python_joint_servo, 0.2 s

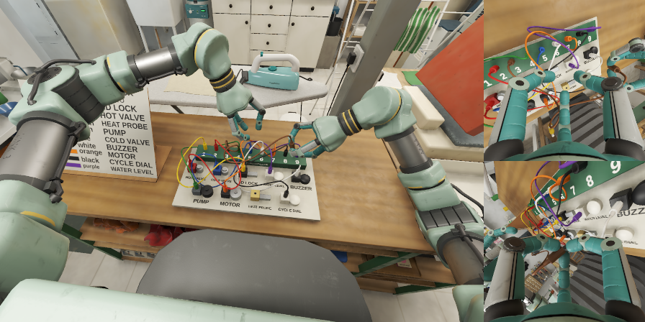R joints 48 32 -32 102 -126 109 -14, 498 -89 975, 0 71 -71, -87 -35 -36, 11, tips 0 -15 132, 11 6 131, -12 6 132. L joints 89 29 -82 93 -108 91 -41, 533 38 1012, 1 -40 -91, 22 -89 40, 35, tips 0 25 147, 21 -13 146, -22 -12 146. Torso joints 372. Base. Camera 103 9 1401, 62 7 -78, 12 -99 0
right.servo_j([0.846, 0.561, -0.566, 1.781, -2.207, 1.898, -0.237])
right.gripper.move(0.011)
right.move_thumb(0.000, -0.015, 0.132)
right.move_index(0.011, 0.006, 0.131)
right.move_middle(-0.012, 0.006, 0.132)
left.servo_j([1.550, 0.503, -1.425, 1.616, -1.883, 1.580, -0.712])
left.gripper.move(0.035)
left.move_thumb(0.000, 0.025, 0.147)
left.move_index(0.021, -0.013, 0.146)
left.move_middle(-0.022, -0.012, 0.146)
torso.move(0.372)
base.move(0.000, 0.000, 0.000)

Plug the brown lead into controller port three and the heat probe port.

right.servo_j([0.842, 0.561, -0.566, 1.780, -2.208, 1.895, -0.239])
right.gripper.move(0.000)
right.move_thumb(0.000, -0.010, 0.129)
right.move_index(0.011, 0.005, 0.131)
right.move_middle(-0.007, 0.000, 0.128)
left.servo_j([1.405, 0.535, -1.243, 1.741, -1.794, 1.388, -0.775])
left.move_thumb(0.000, 0.026, 0.147)
left.move_middle(-0.023, -0.013, 0.147)
torso.move(0.374)
